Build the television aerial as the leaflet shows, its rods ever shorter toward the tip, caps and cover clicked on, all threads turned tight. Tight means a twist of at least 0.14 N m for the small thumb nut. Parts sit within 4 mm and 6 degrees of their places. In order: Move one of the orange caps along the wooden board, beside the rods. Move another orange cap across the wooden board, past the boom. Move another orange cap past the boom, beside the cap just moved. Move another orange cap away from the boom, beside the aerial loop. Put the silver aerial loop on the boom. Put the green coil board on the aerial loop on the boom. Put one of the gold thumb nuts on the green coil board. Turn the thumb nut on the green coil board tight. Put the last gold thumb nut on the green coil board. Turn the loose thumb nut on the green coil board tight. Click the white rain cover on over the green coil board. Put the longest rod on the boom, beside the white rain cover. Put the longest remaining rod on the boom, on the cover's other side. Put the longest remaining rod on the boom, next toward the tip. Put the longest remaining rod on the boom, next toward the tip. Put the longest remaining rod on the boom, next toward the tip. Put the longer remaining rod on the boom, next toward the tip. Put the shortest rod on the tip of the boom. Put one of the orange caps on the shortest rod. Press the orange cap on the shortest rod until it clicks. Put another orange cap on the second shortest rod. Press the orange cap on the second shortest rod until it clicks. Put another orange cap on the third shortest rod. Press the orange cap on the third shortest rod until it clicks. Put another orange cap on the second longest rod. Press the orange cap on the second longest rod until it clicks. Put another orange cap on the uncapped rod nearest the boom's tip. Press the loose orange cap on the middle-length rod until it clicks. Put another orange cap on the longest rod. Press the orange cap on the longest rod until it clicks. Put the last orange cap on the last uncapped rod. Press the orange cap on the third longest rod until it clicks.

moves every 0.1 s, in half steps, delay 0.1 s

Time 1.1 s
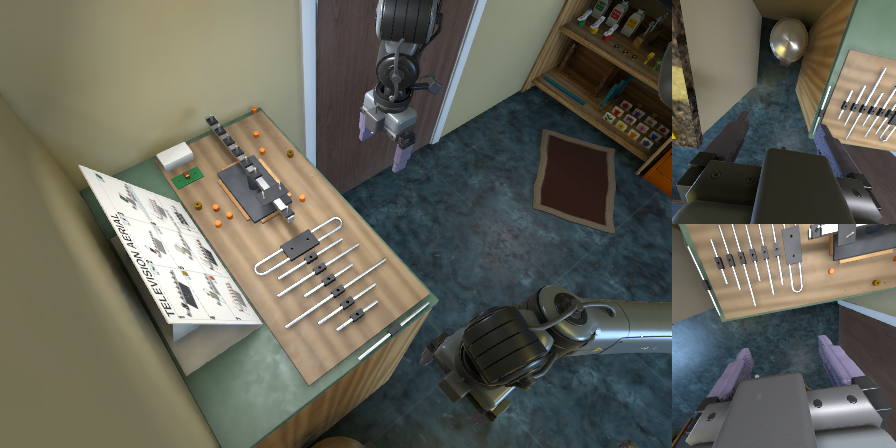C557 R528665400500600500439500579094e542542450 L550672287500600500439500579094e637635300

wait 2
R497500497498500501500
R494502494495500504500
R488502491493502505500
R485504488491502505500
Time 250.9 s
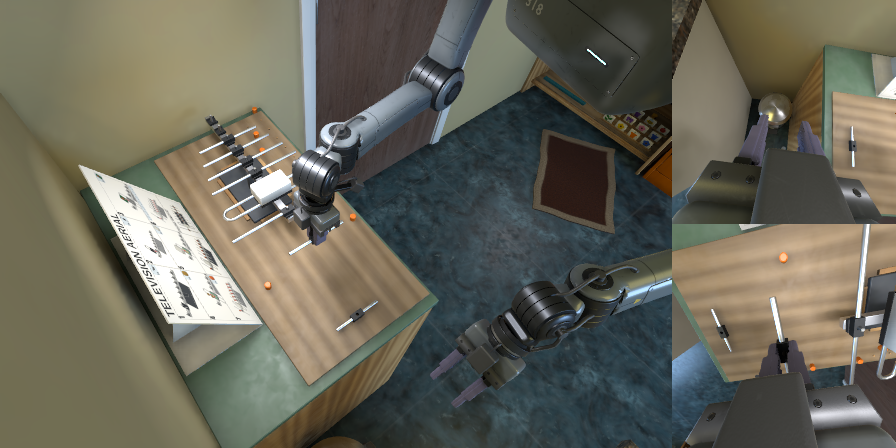C557 R492702376500600499439501579015e557650438 L553692291447577463443500582044e669639336

R433484586
R433496586
R432500587
R432500587
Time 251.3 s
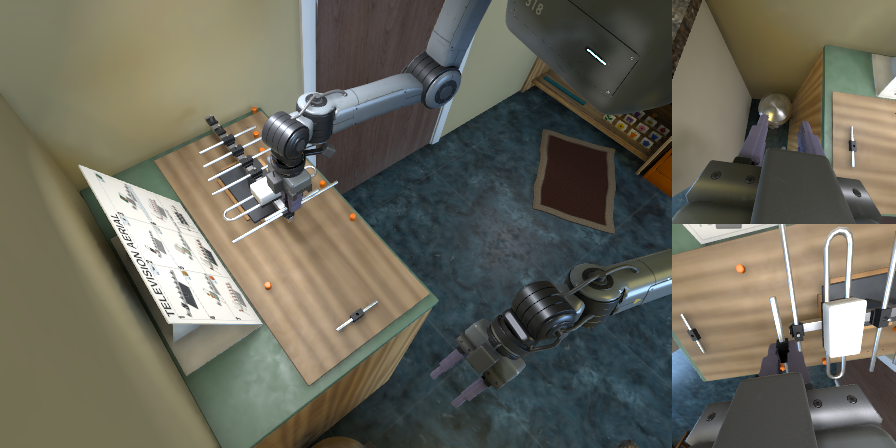C557 R477700395501600500439501579015e554650441 L553692291447577463443500582044e669639336

R432500587
R433500586
R432500587
R433500586
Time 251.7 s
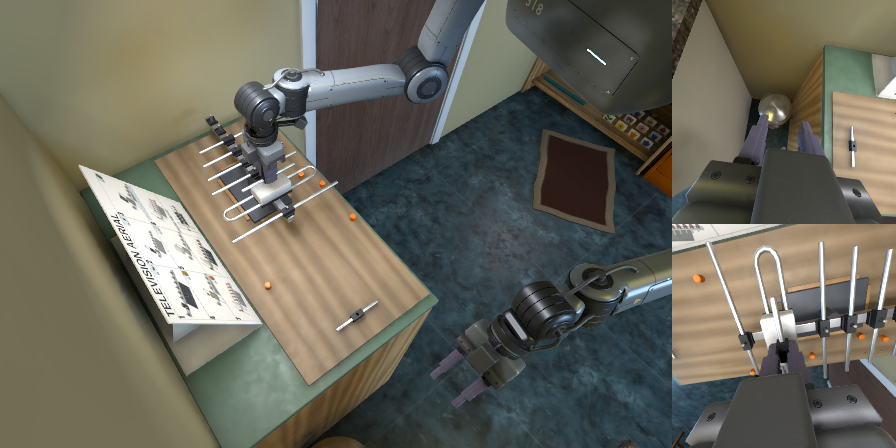C557 R462700415501600500439501579015e546649443 L553692291447577463443500582044e669639336

R434498588
R433498586
R432500587
R432500587
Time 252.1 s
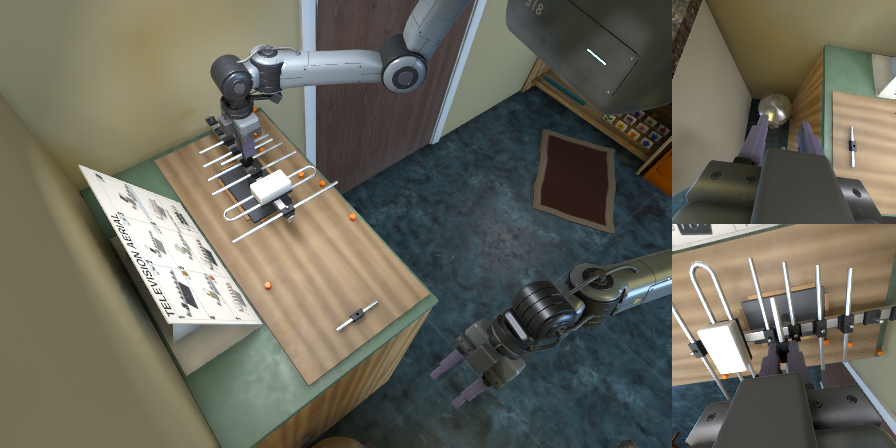C557 R447700434501600500439501579015e535645448 L553692291447577463443500582044e669639336

R434500588
R434500588
R434506583
R440514575
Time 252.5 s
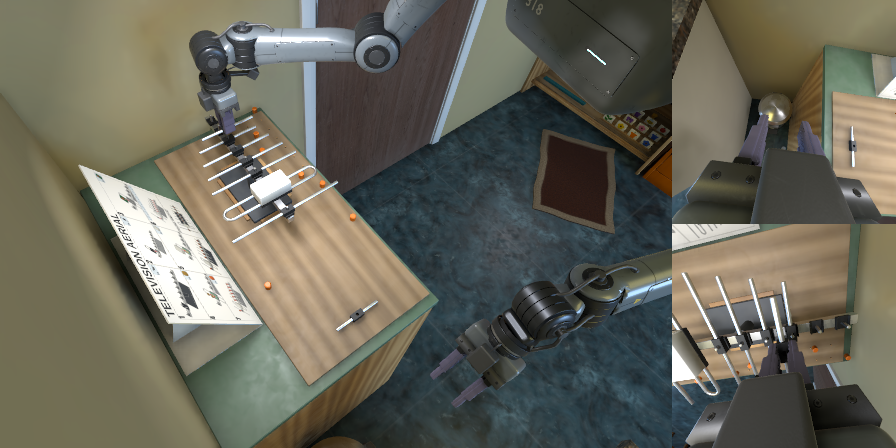C557 R432701453501600500439501579015e521637457 L553692291447577463443500582044e669639336

R462522552
R482526528
R495520508
hold
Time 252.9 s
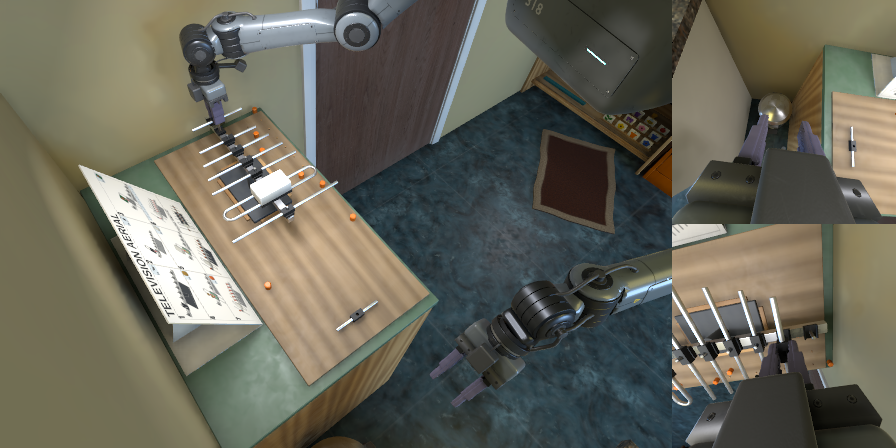C557 R427705461500600500439501579015e514631462 L553692291447577463443500582044e669639336

hold
hold
R501506497
R501512497
R500514500
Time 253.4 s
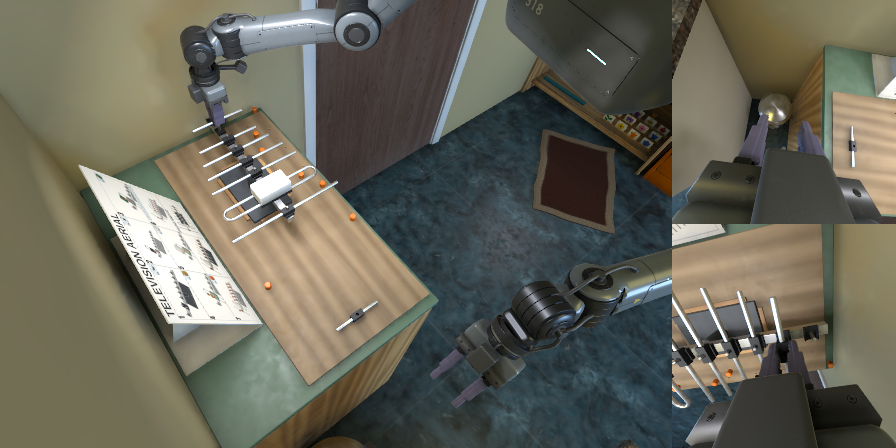C557 R427706460500600500439500579015e514631461 L553692291447577463443500582044e669639336

R498516501
R498522501
R500526500
R502522499
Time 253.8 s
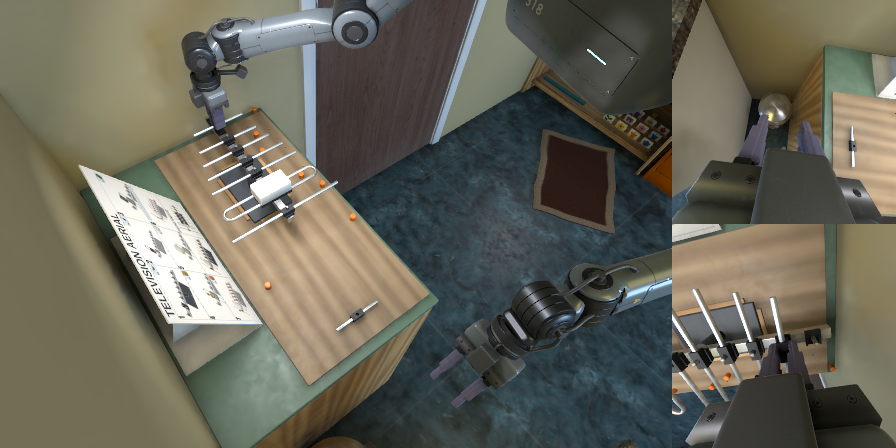C557 R427711460500600500439500579015e512630462 L553692291447577463443500582044e669639336

R500516500
R500508500
hold
hold
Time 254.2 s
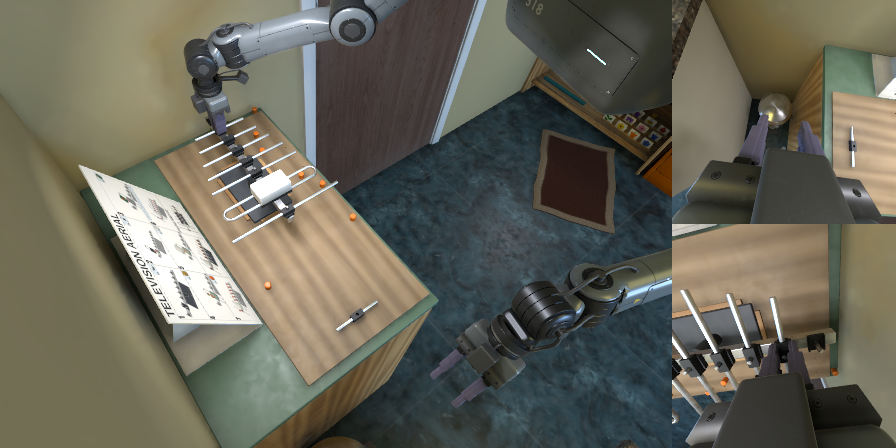C557 R427714460500600500439500579015e511629462 L553692291447577463443500582044e669639336

hold
R500500500500500500510
R500500500500500500509
hold
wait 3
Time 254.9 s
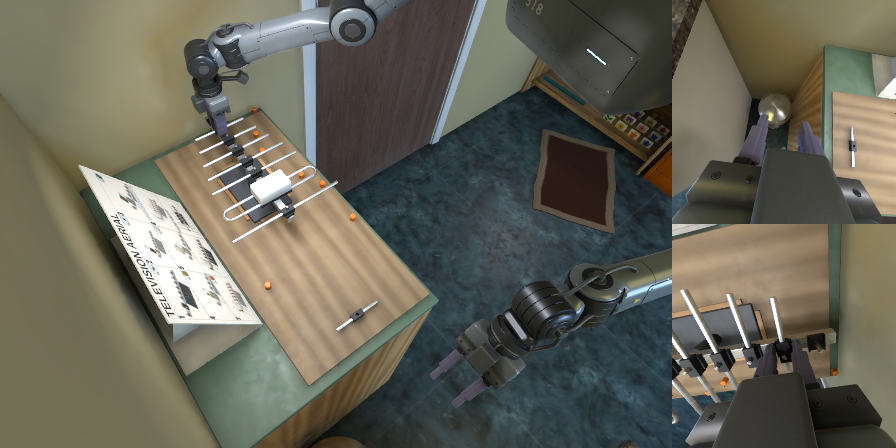C557 R427714460500600500439500579024e511629462 L553692291447577463443500582044e669639336

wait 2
R500482500
R501462497
R507438489
R519424474500498500503
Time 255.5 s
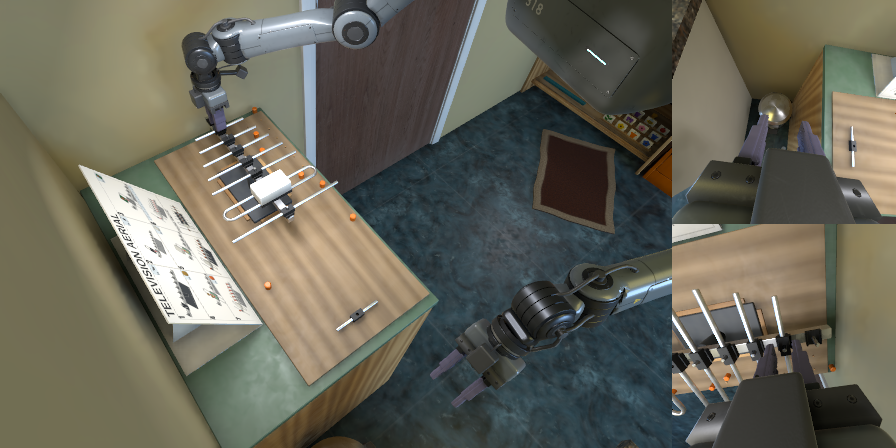C557 R427705459500600500439500579024e515632461 L553692291447577463443500582044e669639336

R538434451498500501500
R554456431497500502500
R564478418497500502500
R567494414499500503500
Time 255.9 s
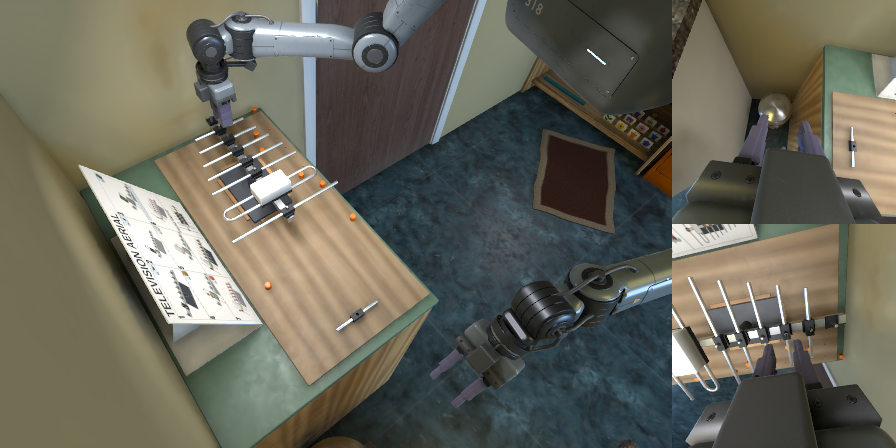C557 R438694446498600498439500579027e528642452 L553692291448577463443500582044e669639336

R567506411498500504500
R568512413497500502500
R567514414497500502500
R564514413497500502500
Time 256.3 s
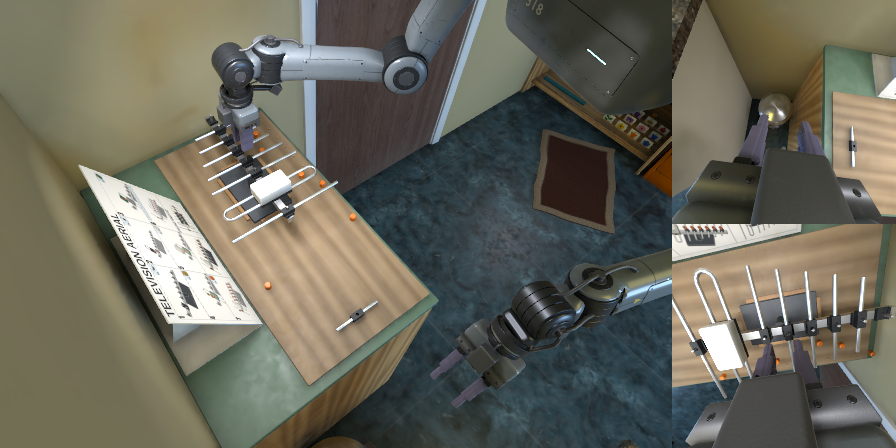C557 R453696426495600497439500579027e543648445 L553692291448577463443500582044e669639336

R564514413497500502500
R566514412497500502500
R565514415497500502500
R565512415498500504500
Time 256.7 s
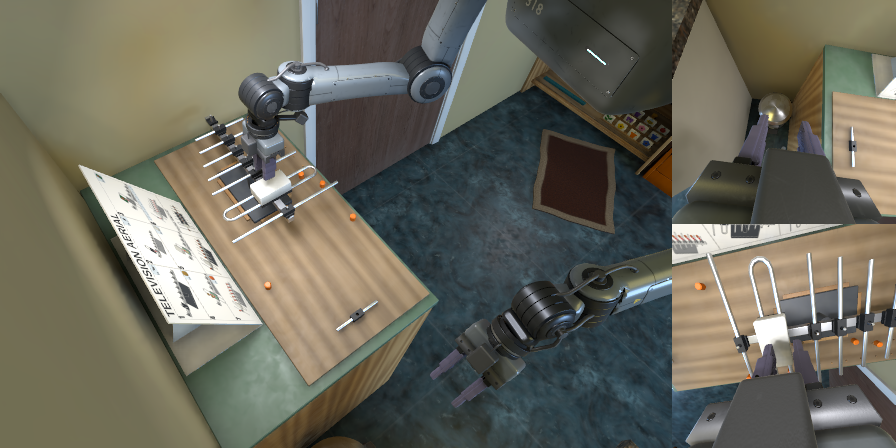C557 R467699407493600495439500579027e553651444 L553692291447577463443500582044e669639336

R565512415498500504500
R565514415497500502500
R565514415497500502500
R564512413495500503500
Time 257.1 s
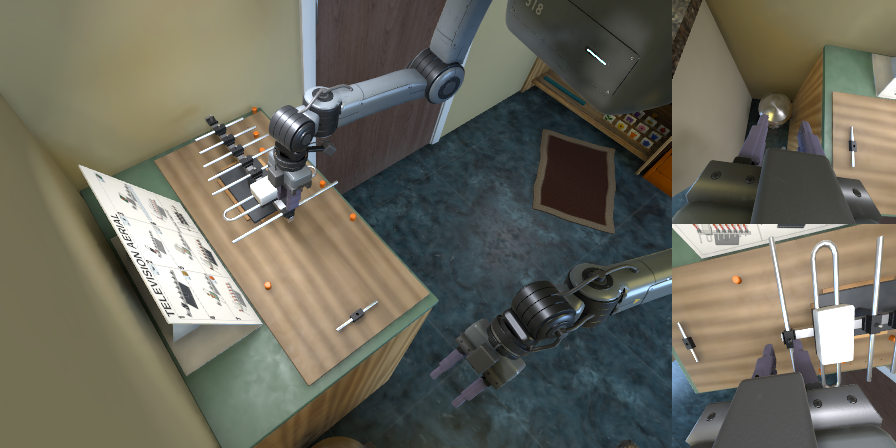C557 R480702391491599493439500579027e558652446 L553692291447577463443500582044e669639336

R565512415495500503500
R565512415498498504500
R565512415498500504500
R565514415497500502500
